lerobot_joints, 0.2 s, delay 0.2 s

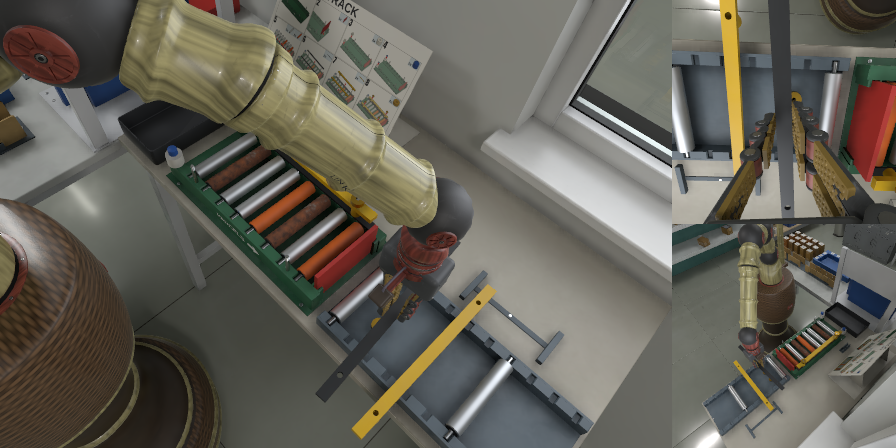R joints 55 31 27 73 0 49 -50, 413 -545 941, -1 2 -100, 10 100 1, 19. Torso joints 263. Camera 58 -618 1694, 48 27 -84, 57 -82 6
{"j1.pos": 55.1, "j2.pos": 31.4, "j3.pos": 27.4, "j4.pos": 72.9, "j5.pos": 0.3, "j6.pos": 49.0, "j7.pos": -49.8, "grip.pos": 14, "t1.pos": 262.8}

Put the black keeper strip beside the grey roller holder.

{"j1.pos": 56.3, "j2.pos": 38.5, "j3.pos": 29.1, "j4.pos": 69.3, "j5.pos": -0.1, "j6.pos": 43.2, "j7.pos": -46.2, "grip.pos": 8, "t1.pos": 262.8}
